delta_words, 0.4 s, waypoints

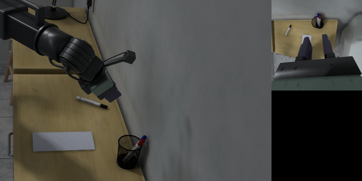R 23 610 973, 50 74 45, 45 22 -86, 29. Camera 1725, 8 52 85, 99 -15 0

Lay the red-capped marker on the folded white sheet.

R right 83 up 63 away 73 tipaway 19 ccw 1 tipright 16
